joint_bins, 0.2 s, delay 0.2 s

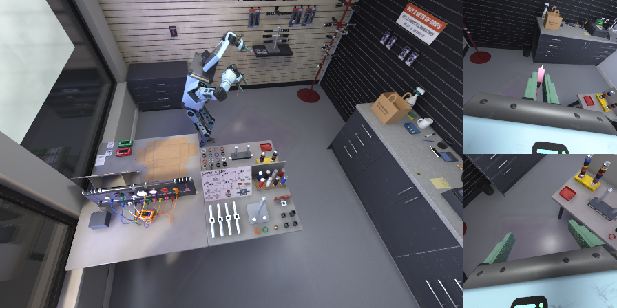R joints 141 39 -88 117 -99 102 -88, 478 -182 477, 63 -20 -75, -31 -95 -1, 108. L joints 153 41 -82 110 -106 90 -112, 490 176 653, 90 0 -44, 1 -100 1, 12. Torso joints 466. Base. Camera 481 -1773 1642, -3 57 -82, 99 11 3

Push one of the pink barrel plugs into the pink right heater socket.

128 128 128 128 128 128 128 251 128 128 128 128 128 128 128 1 128 131 129 128
